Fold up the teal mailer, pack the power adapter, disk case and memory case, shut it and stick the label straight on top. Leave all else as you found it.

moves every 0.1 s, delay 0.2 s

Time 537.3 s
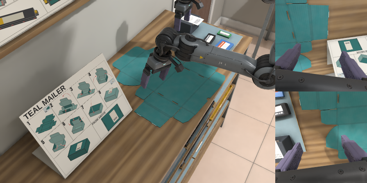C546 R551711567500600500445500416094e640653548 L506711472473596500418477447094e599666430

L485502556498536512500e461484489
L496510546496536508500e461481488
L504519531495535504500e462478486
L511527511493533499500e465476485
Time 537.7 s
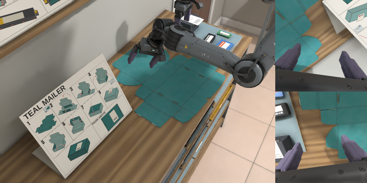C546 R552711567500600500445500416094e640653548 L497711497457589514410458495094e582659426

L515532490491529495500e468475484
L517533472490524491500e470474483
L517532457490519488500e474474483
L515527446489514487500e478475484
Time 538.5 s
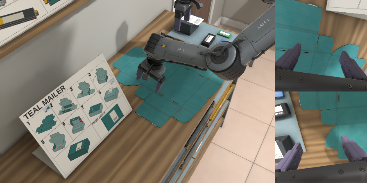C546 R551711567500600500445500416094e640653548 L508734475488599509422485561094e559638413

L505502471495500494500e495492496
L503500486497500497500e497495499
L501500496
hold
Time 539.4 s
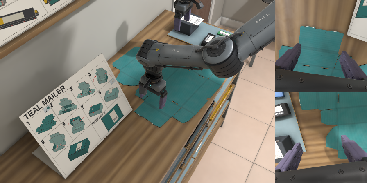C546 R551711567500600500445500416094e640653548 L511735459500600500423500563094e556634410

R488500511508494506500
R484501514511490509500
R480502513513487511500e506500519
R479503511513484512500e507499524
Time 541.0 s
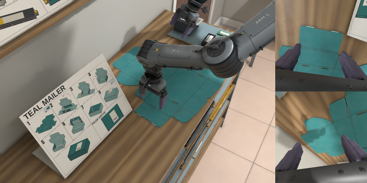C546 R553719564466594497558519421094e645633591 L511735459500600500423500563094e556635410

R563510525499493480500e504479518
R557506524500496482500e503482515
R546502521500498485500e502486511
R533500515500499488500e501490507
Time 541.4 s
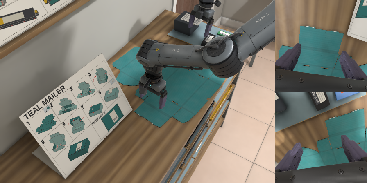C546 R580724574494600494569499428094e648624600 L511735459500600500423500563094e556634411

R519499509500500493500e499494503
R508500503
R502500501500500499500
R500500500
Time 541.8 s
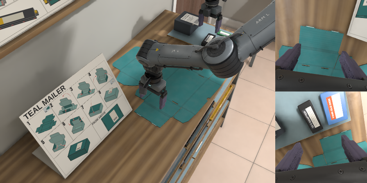C546 R590724579505600493569491428094e649621602 L511735459500600500423500563094e556634411

hold
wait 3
L501500500
L502500500 B501501500
L503500500 B503502500
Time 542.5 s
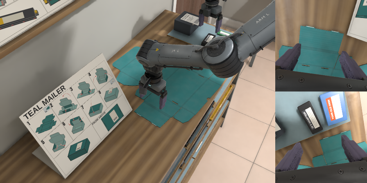C546 R590724579506600493569491428094e648621602 L511735459500600500423500563094e557634410

L503500500 B504503500
L504500500 B504503500
L506500500 B504503500
L507500501 B505503500
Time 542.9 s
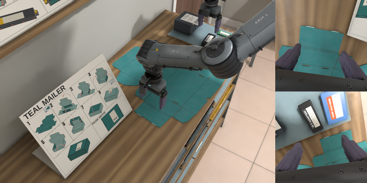C546 R589724579506600493569491428094e646621602 L511735459500600500423500563094e555635409

L507500501 B506504500
L507500501 B506505500
L509500500 B507506500
L510500501 B508506500
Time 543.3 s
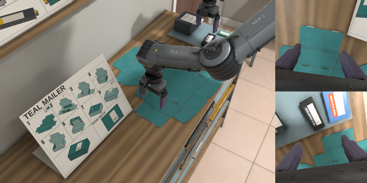C546 R586724579506600493569491428094e643621602 L511735460500600500423500563094e553635407

L510500501 B509506500
L511500501 B509507500
L512500501 B509507500
L512499501 B510508500
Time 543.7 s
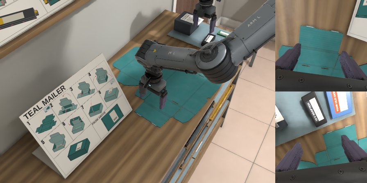C546 R581724578506600493569491428094e639621601 L511736459500600500423500563094e550635404

L513500502 B511508500
L513500501 B511508500
L514500501 B511508500
L516500501 B512509500
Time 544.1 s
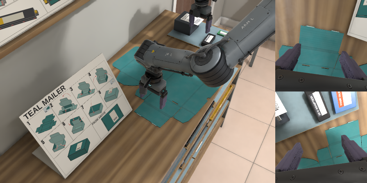C546 R576724578506600493569491428094e633621601 L511735459499600500423500563094e546636402

L516500501 B513510500
L515500502 B513510500
L516501501 B513509500
L517501501 B513509501
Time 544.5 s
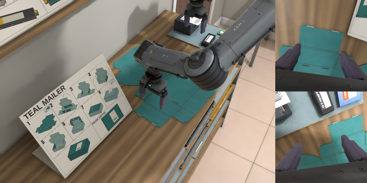C546 R569724577506600493569491428094e626621601 L511735459499600500423500563094e541636398

L516500502 B513510501
L516500501 B513510500
L517500501 B513510500
L518500502 B514510500
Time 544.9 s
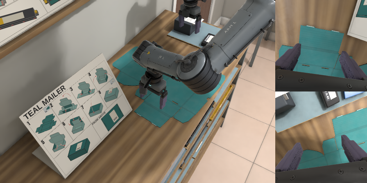C546 R562724577506600493569491428094e619621600 L511735459499600500423500563094e536637396

L517500501 B514511500
L516500502 B514511500
L517500501 B513510500
L517500502 B513510500
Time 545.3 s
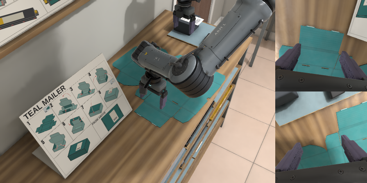C546 R554724576506600493569491428094e611621600 L511735459499600500423500563094e530637393

L517500502 B513510500
L516500501 B513510500
L516500501 B513509500
L516500502 B513509500
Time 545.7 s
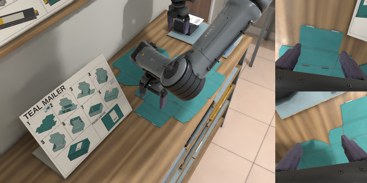C546 R547724576506600493569491428094e604621599 L511735459500600500423500563094e524638391

L515500502 B513509500
L514501501 B512509500
L514500501 B511509500
L514500501 B511508500
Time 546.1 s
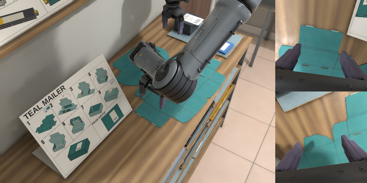C546 R540724576506600493569491428094e597621599 L511735460500600500423500563094e519639390

L513500501 B511508500
L513500502 B510508500
L512500501 B509507500
L512500500 B509506500
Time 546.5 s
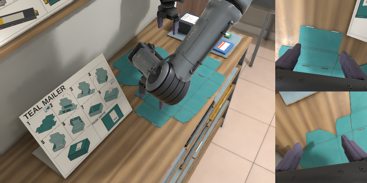C546 R534724575506600493569491428094e591621598 L511735460500600500423500563094e515640389

L511500502 B509506500
L509500501 B508506500
L509500500 B507506500
L509500500 B506505500
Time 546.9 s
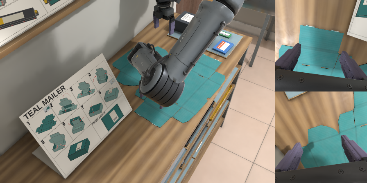C546 R529724575506600493569491428094e586621598 L511735460500600500423500563094e511641389

L507500501 B506504500
L506500501 B505504500
L505500501 B504503500
L505500499 B504503500
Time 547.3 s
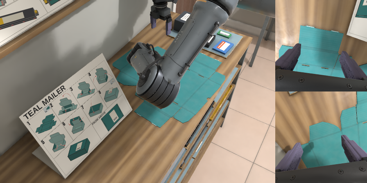C546 R526724575506600493569491428094e583621598 L511735460500600500423500563094e509641388

L504501500
L502500500 B502502500
hold
hold
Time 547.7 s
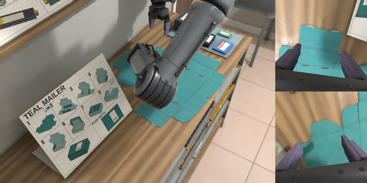C546 R524724575506600493569491428094e581621598 L511735460500600500423500563094e508641388

hold
hold
L500500500
hold
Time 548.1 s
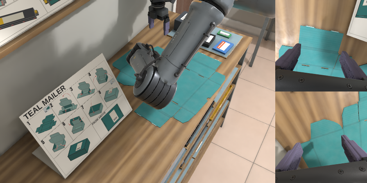C546 R523724574506600493569491428094e581621598 L511735459500600500423500563094e508642388

hold
R500517499 L500518499
R500534497 L501537499
R502541495 L503544497
R501536497 L501541498
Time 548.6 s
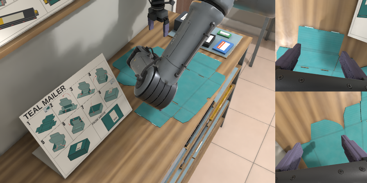C546 R523731574506600493569491428094e580624595 L511743459500600499423500563094e509644389

R500522499 L500528499501499500500
L500514500
R499500500 L500508500
L500506501
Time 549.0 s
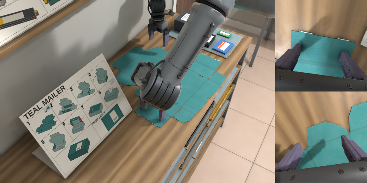C546 R524741573506600493569491428094e578629590 L511756459500600500422500563094e512647391

L500506501
hold
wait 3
R501499502
hold
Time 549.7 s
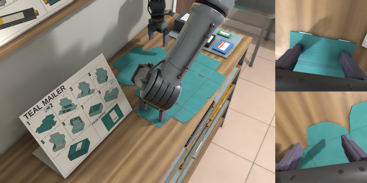C546 R524741573506600493569491428094e578629590 L511756459500600500422500563094e512647392

hold
hold
R500511501
R500523501
R501528500
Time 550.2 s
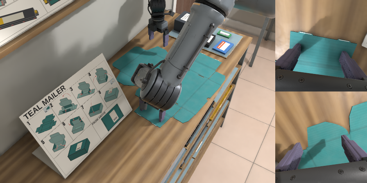C546 R523742573506600493569491428094e578630589 L511756459500600500422500563094e512647392

R500526501
R500521501
R501514500
R503507496
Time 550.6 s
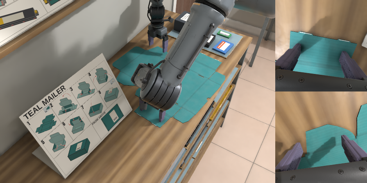C546 R524754573506600493569491428094e574636580 L511756459500600500422500563094e512647392

R505502491
R505501491
R504501494498499500500
R503498494493500503500 L500506501500500500500
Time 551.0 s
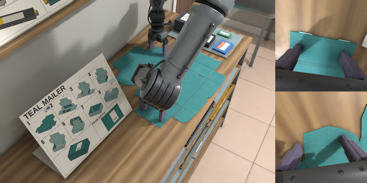C546 R524756572505600495569492428094e575637580 L511756459500600500422500563094e512647391

R502496495487501506500
R501494495483500508500
R501494496483501509500
R501494495483502509500
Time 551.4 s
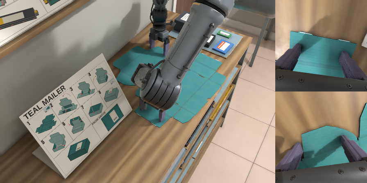C546 R525755571499599483568489428094e582637586 L511756459500600500423500563094e512647392

R501494495485502508500
R500494495488504505500
R500495496490505501500
R499495496492506499500
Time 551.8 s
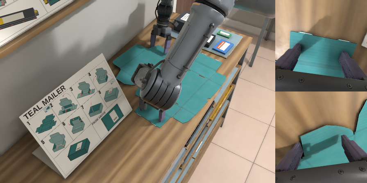C546 R525753571485591462567481428094e589638590 L511756459500600500423500563094e512647392

R499494496492506499500
R499491498492508497500
R499487500491510494500
R499485499490509493500
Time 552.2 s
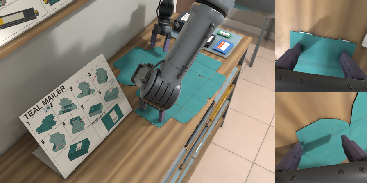C546 R524750569482586453560471425094e590638590 L511756459500600500423500563094e512647392

R500485499489506492500
R501483499490502493500
R502480499493500494500
R507479498495500497500e507491514
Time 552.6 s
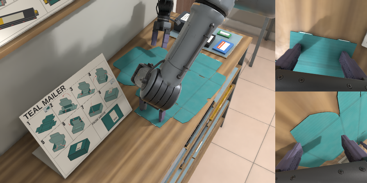C546 R523744568485580442547454425094e585636588 L511756459500600500423500563094e512647392

R510477495496500500500
R518471490498498503500
R524464485501495505500
R529464483506492505500
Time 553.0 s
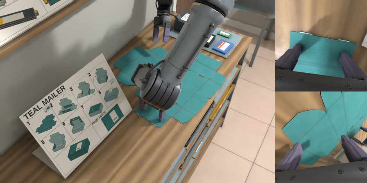C546 R527734566487576436546448428094e595633597 L511756459500600500423500563094e512647392

R529468481509490506500
R530473480510489507500
R531478480511490507500e534491509
R532482480512490508500e534493506
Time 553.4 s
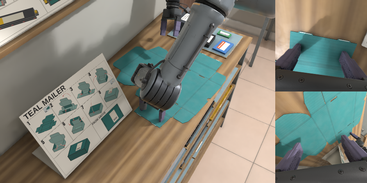C546 R539719558488581443559460430094e614627606 L511756459500600500423500563094e512647392

R535486479512490509500
R536490477511492510500
R538494474509495511500
R539498472508496510500
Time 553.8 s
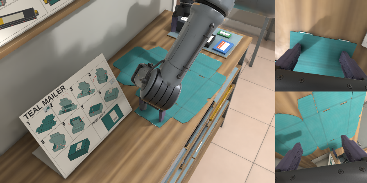C546 R553712549484589457573481434094e629623608 L511756459500600500423500563094e512647392

R539501472507497508500
R539505471504498505500
R540510471
R538516471
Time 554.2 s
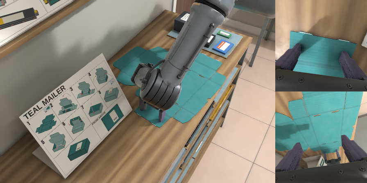C546 R570711536474591467578499437094e644622605 L511756459500600500423500563094e512647392

R536521472
R533528475e512512488
R530533478
R528536480
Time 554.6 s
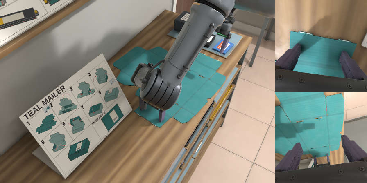C546 R586719523474591467578500437094e651626600 L511756459500600500423500563094e512647392

R526535482
R515521489
R505506497
hold
